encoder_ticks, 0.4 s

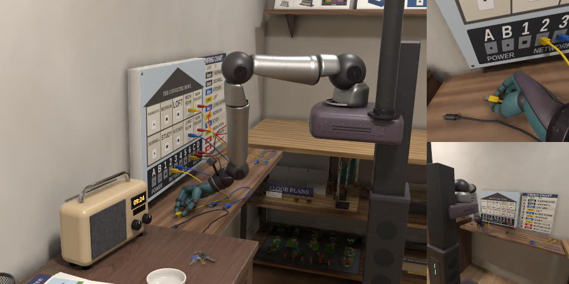R joints -28 88 -12 96 -1 -58 73, 549 190 14, 27 64 -72, 92 -39 0, 7, tips 16 31 124, 15 62 126, 7 43 74, -10 40 66, -21 39 60. Torso joints 865. Base. Camera -43 1598 624, 31 -92 -24, -95 -33 1
1728,3047,1910,3139,2038,1388,2877,7,16,31,124,15,62,126,7,43,74,-10,40,66,-21,39,60,865,0,0,2048

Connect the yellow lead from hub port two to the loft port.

1728,3047,1910,3138,2039,1388,2877,0,16,36,124,17,53,125,7,43,74,-10,40,66,-21,39,60,865,0,0,2048
